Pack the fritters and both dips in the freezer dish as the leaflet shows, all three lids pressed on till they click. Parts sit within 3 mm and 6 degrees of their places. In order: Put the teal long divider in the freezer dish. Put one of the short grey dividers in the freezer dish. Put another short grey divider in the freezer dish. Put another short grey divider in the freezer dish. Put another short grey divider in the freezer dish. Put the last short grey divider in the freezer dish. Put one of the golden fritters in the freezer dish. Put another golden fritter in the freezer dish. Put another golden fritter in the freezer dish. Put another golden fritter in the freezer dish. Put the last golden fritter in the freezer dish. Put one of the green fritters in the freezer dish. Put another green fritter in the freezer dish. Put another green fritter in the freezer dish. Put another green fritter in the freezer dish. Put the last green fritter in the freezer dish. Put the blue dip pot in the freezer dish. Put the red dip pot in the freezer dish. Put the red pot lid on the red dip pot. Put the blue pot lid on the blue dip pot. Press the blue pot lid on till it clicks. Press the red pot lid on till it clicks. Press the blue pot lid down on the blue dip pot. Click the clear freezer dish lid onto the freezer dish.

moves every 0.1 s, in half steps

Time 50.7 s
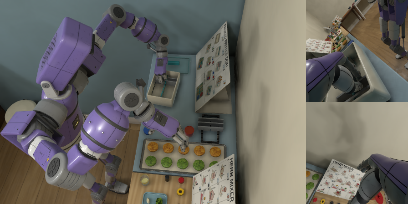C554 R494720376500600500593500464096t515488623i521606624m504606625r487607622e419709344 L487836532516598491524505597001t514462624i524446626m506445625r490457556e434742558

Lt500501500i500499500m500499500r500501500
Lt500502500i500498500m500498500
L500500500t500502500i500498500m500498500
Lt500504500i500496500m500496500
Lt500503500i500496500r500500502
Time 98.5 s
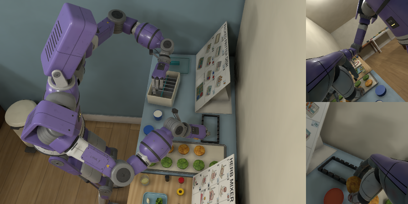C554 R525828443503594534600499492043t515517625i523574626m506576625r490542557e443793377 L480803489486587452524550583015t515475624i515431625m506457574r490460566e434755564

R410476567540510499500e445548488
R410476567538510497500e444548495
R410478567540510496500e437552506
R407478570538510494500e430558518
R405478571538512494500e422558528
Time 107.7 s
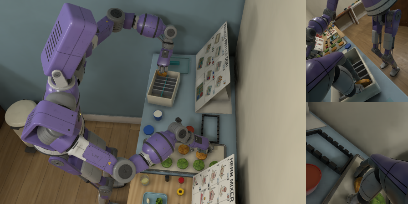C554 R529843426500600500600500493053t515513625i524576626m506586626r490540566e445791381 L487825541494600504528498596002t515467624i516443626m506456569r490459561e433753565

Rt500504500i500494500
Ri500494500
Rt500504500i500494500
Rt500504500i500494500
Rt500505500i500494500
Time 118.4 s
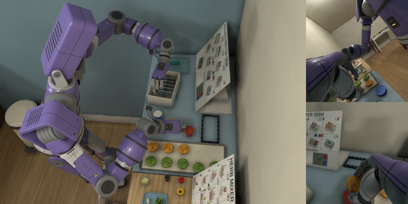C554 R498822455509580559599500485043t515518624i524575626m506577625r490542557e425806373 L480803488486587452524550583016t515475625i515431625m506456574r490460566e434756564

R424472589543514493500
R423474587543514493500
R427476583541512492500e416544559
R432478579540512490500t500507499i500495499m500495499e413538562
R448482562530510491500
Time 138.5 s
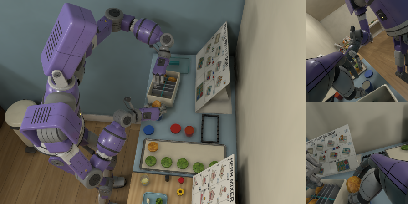C554 R479815477523555581596501472043t515517624i524574626m507576625r490542556e404819388 L481807500489593466526536590016t515475625i516432625m506457574r490460566e431754566

R489486535521500494500t500509499i500495499m499495499 L492466409464500508500
R495500507506500497500 L496476433473498506500
R500500497 L499488466486498502500
hold
hold
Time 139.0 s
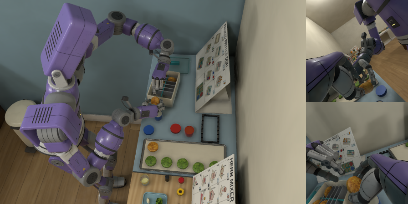C554 R478814480524550583596500472042t515518624i524573625m506575625r490542556e400820391 L480803488486587452524550583016t515475625i516432625m506457574r490460566e434757564

hold
R502488509
R502476517499498499500
R503468521
R504472519 Lt500496500i500502500
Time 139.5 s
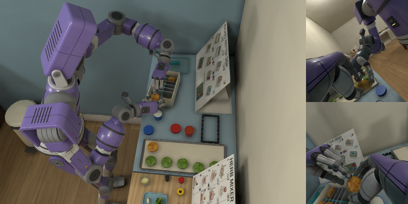C554 R479809483524550583596499473041t515518624i524573625m506575625r490542556e403820394 L480803489486587452524550583016t515475625i516432625m506457574r490460566e433757564

R502480511 Lt500494500i500504500
Lt500494500
Lt500495500i500504500
Lt500495500i500504500
Lt500495500i500504500
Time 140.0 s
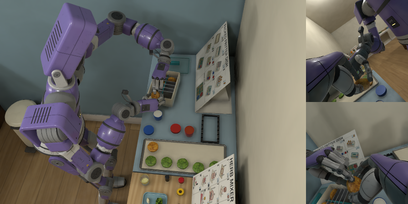C554 R479807484524550583596499473041t515518624i524573625m506575625r490542556e404820396 L480803489486587452524550583004t515466625i516438625m506457574r490460566e433757564

Lt500495500i500505500
Lt500499500i500501500
Lt500496499i500503499m500500498r500500499
Lt500496498m500500497r500500498
Lt500494499i501505499m500500497r500500497
Lt500495499m500500497
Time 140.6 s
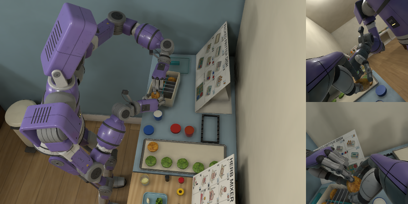C554 R479808484524550583596499473041t515518624i524573625m506575625r490542556e404820396 L480803489486587452524550583002t515465625i515439626m506456572r490460564e433757564

Lr500499498
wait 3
Rt501506499i499497500m501497499
Rt500502500i500499500m500499500
Rt500499500i500501500m500501500
Rt500499500i500501500m499501500
Rt500499500i500502500m500502500
Rt500498500i500502500m500502500
Rt500495500i500507500m500506500r500499501
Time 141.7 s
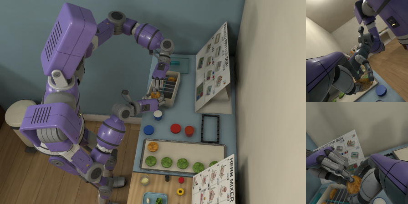C554 R479808484524550583596499473047t514515625i524576625m506578626r490542556e404820396 L480803489486587452524550583001t515464625i516440626m506456570r490459562e433757564

Rt500491500i500510500m500508500r500499505
Rt501494500i500508500m500506500r500498506
Rr500499506
Rr500499505
Rr500500503
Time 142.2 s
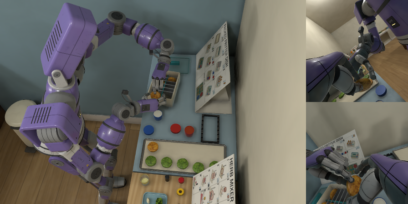C554 R479807484524550583596499473063t515508625i524586626m506586626r490540565e404820396 L480803489486587452524550583001t515464625i516440626m506456570r490459562e433757564

Rr500500502
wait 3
R500500497 L500498500
R498498486 L500490503
R494494473 L501480507
R493492463497500500500e500496465 L502474509
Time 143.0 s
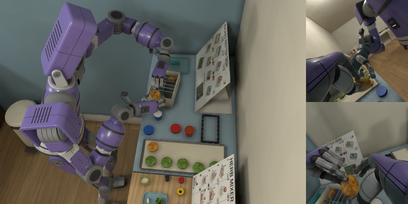C554 R478807481524550583596499473063t515508625i524586626m506586626r490540566e403819394 L480801489486587452524550583001t515464625i516440626m506456570r490459562e433756564

R499494457493498501500e512492459 L505476512503502500500
R523506449477496508500e544482456 L513490526510502496500t501495499m500500499e504482502
R546522435460494513500e574470456 L525506542520500495500
R550536418447494513500e578462449 L537524561529500493500
R536548409441492513500e562460446 L544540571537500490500
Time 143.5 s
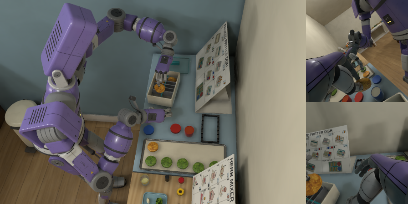C554 R485813463516575565597500477063t515508625i524586625m506586626r490540566e415814382 L486802500490594466526535590001t515464625i516440626m506456569r490459562e434753564

R515554407441492513500e542464448 L544544574539500489500
R498558407439492513500 L544544574540500487500
R477562410437492512500 L542548572539500489500
R459556418439492510500 L538542565536500489500
R440546435444492511500 L524526541524500494500
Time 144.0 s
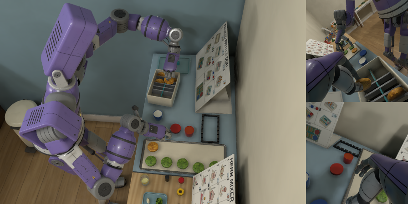C554 R480828438504598518599499484063t515508625i524586625m506586626r490540566e421807371 L497813519499600498528503596001t515464625i516440626m506456569r490459562e439752561

R434534452452492509500 L509510516
R453520475470496506500
R483508494489498502500
hold
hold
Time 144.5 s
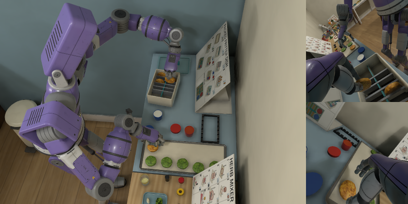C554 R472832433500600500599500487063t515508625i524586625m506586626r490540566e420807369 L498814520499600500528500596001t515464625i516440626m506456569r490459562e440752561

hold
hold
R501512501500488500500e499490484 L501522499501498501500
R503526503500476500500e495486472 L504544499501496504500
R501534501500474500500 L503554497
R501534501500478500500 L501548499500498500500
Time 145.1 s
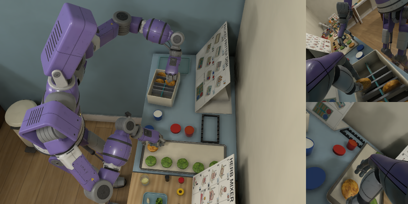C554 R473836433500600500600500500063t515508625i524586625m506586626r490540566e419805365 L498821520497600500526500596001t515464625i516440626m506456569r490459562e441755559

R500534503500486500500 L499542501
R499534501 L499540501
R500522500 L500534500e507508493
Rt500502500i500497500m500497500 L500526500
Rt500504500i500495500m500495500 L503514500
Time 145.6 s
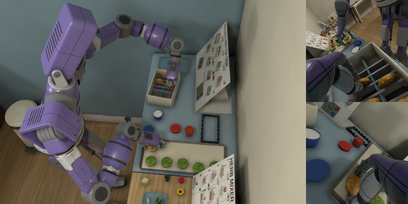C554 R473843434500600500600500506062t515508625i524585626m506585625r490540566e417805364 L498830520498600500526500597001t515464625i516440626m506456569r490459562e442758557

Rt500505500m500495500 L500506500
Ri500495500m500495500
Rt500504500i500495500m500495500
Rt499504500i500495500m500495500
Rt499499500i500495500m501500500
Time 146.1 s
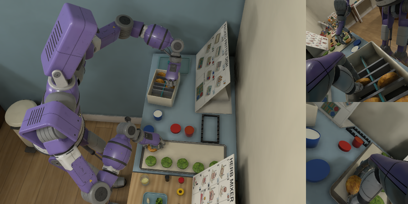C554 R473843434500600500600500506051t515512625i524577626m506578626r490540566e417805364 L498831520498600500526500597001t515464625i516440626m506456569r490459562e443758557

Rt500501500i500499500m500499500
Rt501507499i499498499m500497499r500500499
Rt501510499m500496499r500500497
Ri500497499 Lt501497499i500503499
Ri500495500m500495499r500500497 Lt500499500i500501500
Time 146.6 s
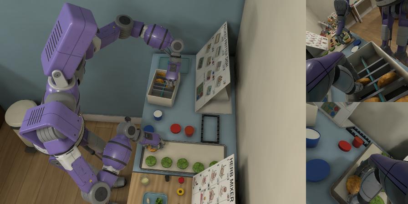C554 R473843434500600500600500506048t515514624i524577625m506578625r490540563e417805364 L498831520498600500526500597001t516464625i516440626m506456569r490459562e443758557

Rr500500497 Lt500501500i500499500
Rt500508499m500495499r500500497 Lt500501500i500499500
Lt500502500i500498500
Rr500501497 Lt500502500i500497500
Lt500503500i500497500
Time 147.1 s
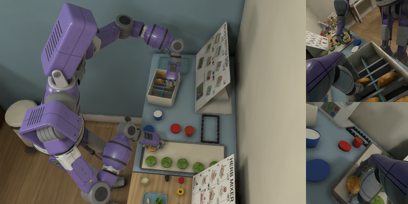C554 R473843434500600500600500506046t515515624i524575625m506576625r490540559e417805364 L498831520498600500526500597005t515467625i516438626m506456569r490459562e443758557

Lt500504500i500499500m500500502r500500501
Rr500501499 Lt500502500i499501500r500501503
Lt500501499m500501503r500501503
Rt501508499i500495499m500495499r500501499 Lm500500502r500501503
Lm500500502
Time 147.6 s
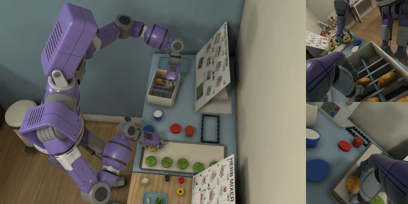C554 R473843434500600500600500506044t515516624i524574625m506576625r490542557e417805364 L498831520498600500526500597007t515469624i515437626m506457572r490460565e443758557

Lm500500502
Lm500500502
R500496500 L500498500t500499500
R500478503501500499500 L500484500
R501460507504500499500 L500466497t500502500i500498499
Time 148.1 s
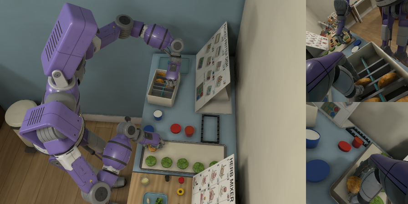C554 R473841434500600500600500506043t516516624i524573625m506575625r490542557e417805364 L498830520498600500526500597007t515469624i515437626m507457574r490460566e442758557

R503450527520506501500 L495442488496500501500t500505500i500495499
R506450551540514502500e502508517 L485426475489500502500t500502500i500498500
R508454571554518502500 L471428451476502506500t500504500i500496500
R508454582559520500500 L456438426463502510500
R508460585560520497500 L448452414456502511500t500502500
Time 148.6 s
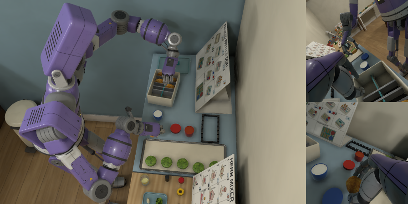C554 R474830447501596529600500497043t516517624i524573625m506575625r490542557e417808369 L494815512495599489527512596013t515473624i515433625m507457574r490460566e438754561

R509460587561520493500 L447454413453500511500e478506515
R506462587563520491500 L448456414456500511500
R506462587561520490500e449536560 L452460422459500511500
R506464587559520487500e446532569 L468476451474502507500
R505468579551518488500 L488492481
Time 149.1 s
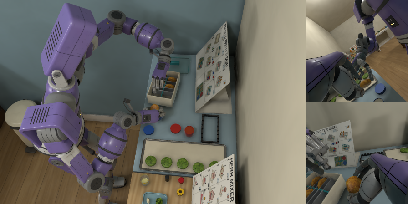C554 R477817473518562576597500477042t516517624i524573625m506575625r490542557e406818384 L480803489486587453524549584015t515475624i515432625m507457574r490460566e434756564

R502482550533512491500 L500500497496500501500
R501492518
hold
hold
R501488510500498497500
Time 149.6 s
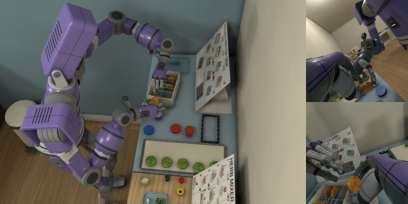C554 R478814480524550583596500472042t516517624i524573625m506575625r490542557e401820391 L480803489486586452524550583015t515475624i515432625m507457574r490460566e434756564

R502476520499498496500
R505466523497498497500
R504468519 Lt500497500i500501500
R502480511 Lt500495500i500503500
hold
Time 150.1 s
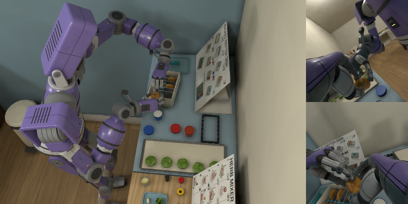C554 R479807484524550583596498473042t516517624i524573625m506575625r490542557e405820396 L480803489486586452524550583012t515472624i515433625m507457574r490460566e434756564

Lt500496500i500503500
Lt500496500i500503500
Li500503500
Lt500496500i500504500
Lt500496500i500504500
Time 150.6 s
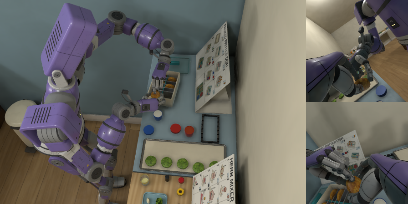C554 R479807484524550583596498473042t516517624i524573625m506575625r490542557e405820396 L480803489486586452524550583004t515466624i516438625m507457574r490460566e434756564

Lt500496500i500504500
Lt500499500i500501500
Lt500497499i500503499m500500498r500500498
Lm500500497
Lt500495499i501504499m500500497r500500497
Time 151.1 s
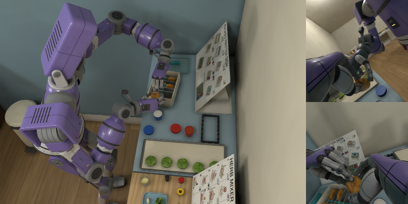C554 R479807484524550583596498473042t516517624i524573625m506575625r490542557e405820396 L480803489486586452524550583002t515465625i516439625m507457572r490460564e434756564

Lm500500497r500499498
Lr500499498
Li500504499
Rt500505500i500498500m499497500
Rt500502500i500499500m500499500
Rt500499500i500501500m500501500
Rt500499500i500501500
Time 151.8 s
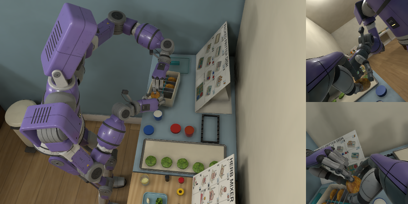C554 R479807484524550583596498473045t516515624i524574625m506576625r490542557e405820396 L480803489486586452524550583001t515465625i515440625m507457570r490459562e434756564

Rt500499500i500502500m500502500
Rt500498500i500502500m500502500
Rt500495500i500507500m500506500r500499501
Rt500492500i500510500m500508500r500499505
Rt500495500r500499505
Rt500498500r500499506
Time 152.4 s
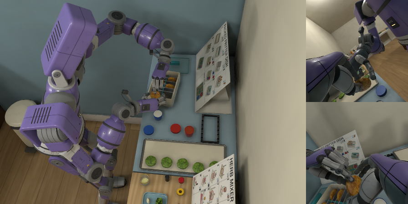C554 R479807484524550583596498473062t515507624i524585625m506585625r490541561e405820396 L480803489486586452524550583001t515464625i516440625m507457570r490459562e434756564

Rr500499505
Rt500501500
hold
Ri499500500
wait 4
R500500497
R496498487 L500490503
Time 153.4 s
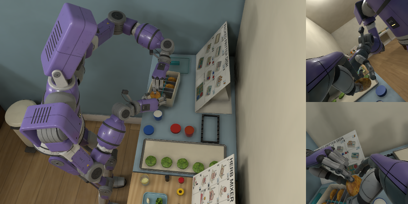C554 R479807484524550583596498473063t515508624i523586625m506585625r490540566e405820396 L480803489486586452524550583001t515464625i516440625m507457570r490459562e434756564

R493494474 L501480507
R493492463e497496465 L502472509
R499494457497500500500e505492458 L502476514504500499500
R523500449489500502500 L500496538517500495500
R546508441479498506500 L499522566533500491500
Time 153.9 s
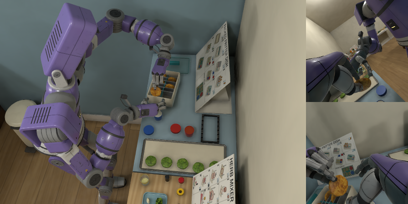C554 R479806474524553581596498473063t515508624i523586625m506585625r490540566e406818387 L480799493487589456525546585001t515464625i516440625m507457570r490459562e432754565

R565516432473496509500 L498544583544500489500
R575522425470496509500 L499554588550500486500
R580524421467496509500e567454446 L498556586549500485500
R578524422467496509500e564450452 L497550579544500486500
R577524421467496509500 L498532551529502493500
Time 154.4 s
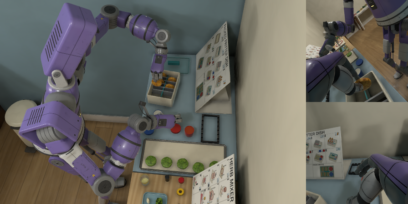C554 R498813455516575565597499477063t515508624i523586625m506585625r490540566e422808375 L480812516499600495528505596001t515464625i516440625m507457570r490459562e426750569

R578528422467496509500 L499514520
R577528424469496507500 L501502501503500500500
R580528421466496507500
R575528425467496506500
R578528422466496507500
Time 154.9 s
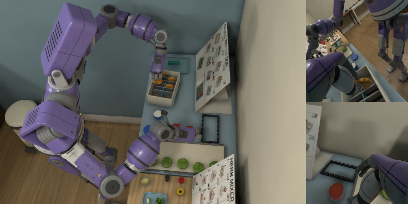C554 R516820436509590543598500481063t515508624i523586625m506585625r490540566e434797369 L480814519500600500528500596001t515464625i516440625m507457570r490459562e425750569

R577530424467496506500
R578528425466496504500
R578530425466496504500
R575530428466496504500
R566528433470496503500
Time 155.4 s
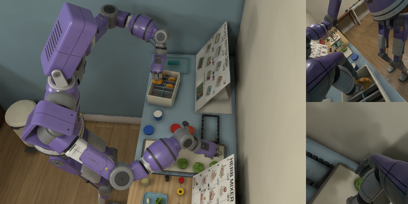C554 R537829413501599512599501486063t515508624i523586625m506585625r490540566e446786374 L480814519500600500528500596001t515464625i516440625m507457570r490459562e425750569

R557522444474496502500
R535512467484498501500
hold
hold
hold
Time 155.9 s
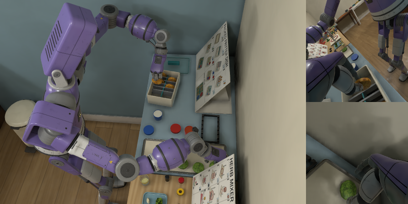C554 R545832404499600500599501487063t515508624i523586625m506585625r490540566e451782378 L480814519500600500528500596001t515464625i516440625m507457570r490459562e425750569

R501516501499490499500 L501522499500500503500
R504530502499480499500 L501544499501500504500
R504538502499478499500 L501554499501500504500
R503534503501484499500 L503550500e514510492
R500534503501492499500 L500546500
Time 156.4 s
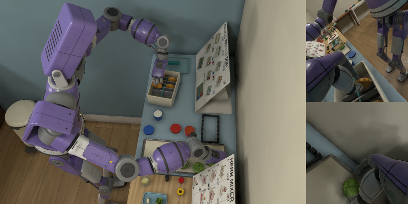C554 R546839405500600500600500500063t515508624i523586625m506585625r490540566e451783379 L480823519497600501528500596001t515464625i516440625m507457570r490459562e428753567

R499532501500496500500 L500540500
R500520500 L497536500
Rt500504500i500497500m500497500 L500526500
Rt500506500i500494500m500495500 L500516500
Rm500495500
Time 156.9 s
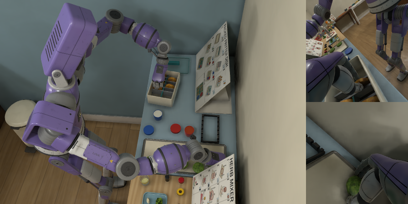C554 R546843405500600500600500502057t515511624i523583625m506583625r490540566e451784381 L480831519497600501528500596001t515464625i516440625m507457570r490459562e430756566

Rt500505500i500495500m500495500 L500500500
Rt500504500i500495500m500495500
Rt500499500i500495500m501500500
Rt500501500i501500500m500499500
Rt500506500i500499500m500498500r500500499
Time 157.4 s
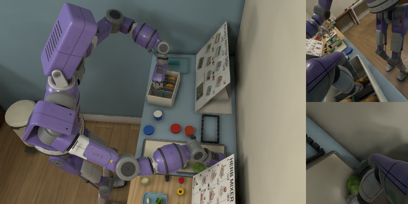C554 R546843405500600500600500502051t515512624i524577625m507580625r490540566e451784381 L480832519497600501528500596001t515464625i516440625m507457570r490459562e430756566

Rt500510499m500496499r500500497 Lt501497499i500502499
Ri499497500 Lt500499500i500501500
Ri500495500m500495499r500500497 Lt500501500i500499500
Rr500500497 Lt500502500i500499500
Lt500502500i500498500
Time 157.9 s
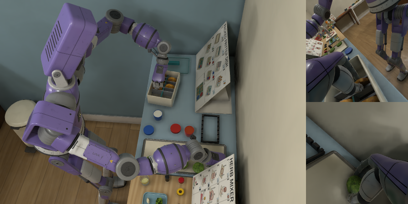C554 R546843405500600500600500502047t515516624i524576626m507579625r490540561e451784381 L480831519497600501528500596003t515466625i516439625m507457570r490459562e430756566

Rr500500497 Lt500502500i500497500
Lt500502500i500498500
Rt500508499i499496499m500495499r500501498 Lt500503500i499500500m500500502r500500502
Lt500502500i500501500r500501503
Li500501500m500500502r500501503
